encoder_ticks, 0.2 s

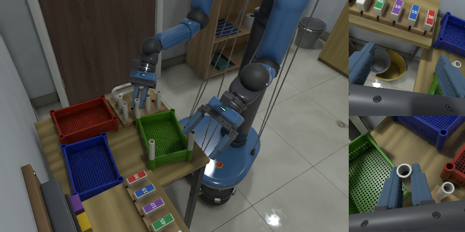R joints -26 6 91 24 -51 149, 545 93 883, 50 60 -63, 77 -64 0, 18. L joints 35 -4 127 17 -76 161, 492 427 1015, 75 17 -64, 22 -97 0, 94. Torso joints 716. Base. Camera 790 786 1582, -35 -60 -72, -89 45 6
1747,2115,3082,2320,1473,3745,18,2449,2006,3493,2247,1182,3878,94,716,0,0,2048

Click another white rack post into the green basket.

1746,2120,3078,2310,1463,3752,0,2449,2007,3491,2246,1183,3878,94,716,0,0,2048
